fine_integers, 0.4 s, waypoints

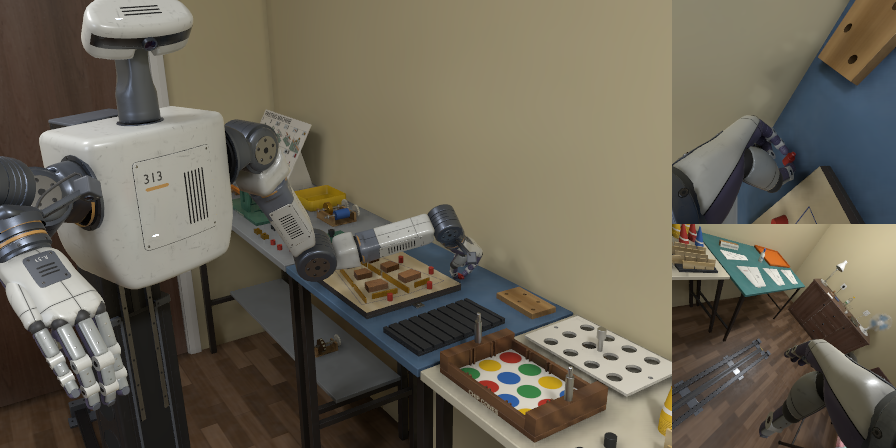R 445 -369 369, 0 0 -100, 100 0 0, 96, tips 15 -12 123, 21 106 124, 4 106 125, -13 107 122, -28 104 102. L 251 759 14, -40 15 -91, -36 -93 0, 5, tips 15 -33 123, 16 -63 124, 6 -43 72, -10 -41 64, -21 -39 57. Base. Camera 1075 -665 751, -62 71 -34, 76 65 -5
44458,-36866,36863,-22202,-22223,-17,9600,1493,-1202,12307,2112,10564,12424,394,10632,12533,-1255,10668,12163,-2814,10435,10223,25122,75897,1406,-29426,5506,6559,529,1531,-3278,12299,1586,-6267,12402,627,-4347,7169,-998,-4087,6400,-2149,-3935,5734,0,0,0

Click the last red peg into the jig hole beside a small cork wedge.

44454,-36825,36882,-22207,-22226,-5,9600,1492,-1200,12307,2112,10562,12425,393,10631,12533,-1256,10666,12164,-2815,10434,10224,24749,76045,1378,-30992,5782,-1149,212,1552,-3371,12282,1602,-6142,12411,634,-4352,6770,-993,-4127,5957,-2098,-4023,5404,0,0,-3
